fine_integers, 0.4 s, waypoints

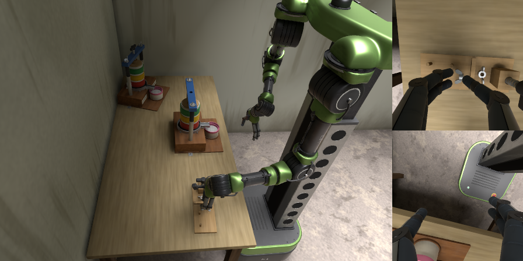R 120 -250 74, 0 0 -100, -38 93 0, 115, tips 0 -67 145, 12 65 147, -12 65 147. L 450 226 82, 19 2 -98, -7 -100 -3, 17, tips 0 17 145, 12 -16 147, -12 -17 147. Base. Camera 612 874 1135, -11 -73 -68, -99 10 6
12027,-25035,7446,-6034,30818,26,11460,0,-6673,14523,1151,6499,14675,-1152,6495,14669,44956,22573,8243,-31005,1058,-2899,1692,0,1743,14513,1151,-1635,14710,-1152,-1684,14651,0,0,0

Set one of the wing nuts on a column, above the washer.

12013,-25041,7446,-6034,30822,36,11533,0,-6655,14528,1152,6531,14668,-1152,6533,14660,44814,22599,8388,-28708,8414,-4522,1703,0,1753,14509,1151,-1659,14742,-1152,-1701,14647,-14,16,1
